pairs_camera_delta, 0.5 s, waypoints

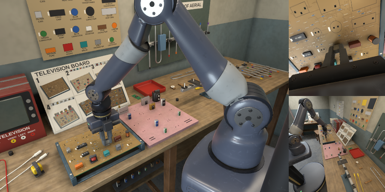R -147 176 788, 4 88 47, 82 -30 48, 15. Base. Camera 564, -4 -88 -47

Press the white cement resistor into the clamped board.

position x=+0 y=-1 z=-1 rotation rx=+0.0 ry=+0.1 rz=-0.1 grip=+11 | base forward=+0 left=+0 turn_left=+0.0
